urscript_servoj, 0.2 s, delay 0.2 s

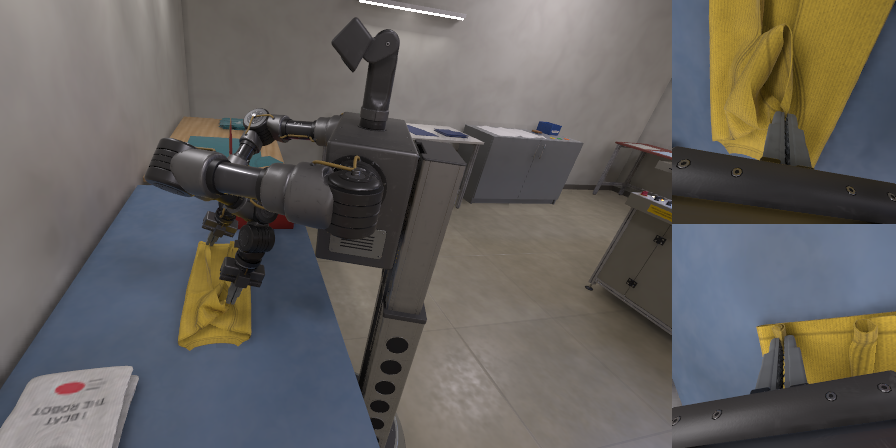R joints 86 21 -125 102 -53 -38 -123, 558 -206 30, 46 -9 -88, -84 -36 -40, 4. L joints 90 -10 -130 124 -74 -30 -24, 364 89 50, 30 11 -95, -89 -33 -32, 2. Torso joints 785. Base. Camera 67 811 714, 4 -89 -46, -99 -11 12
servoj([1.5050, 0.3751, -2.1894, 1.7722, -0.9317, -0.6710, -2.1434]) # right
rq_move(246) # right
servoj([1.5709, -0.1783, -2.2709, 2.1689, -1.2832, -0.5289, -0.4147]) # left
rq_move(250) # left
set_torso([0.785])
set_base([0.000, 0.000, 0.0000])

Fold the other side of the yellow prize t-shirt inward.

servoj([1.4902, 0.3871, -2.1995, 1.7919, -0.8996, -0.7264, -2.1529]) # right
rq_move(247) # right
servoj([1.5261, -0.2214, -2.3070, 2.1416, -1.3069, -0.5640, -0.3683]) # left
rq_move(246) # left
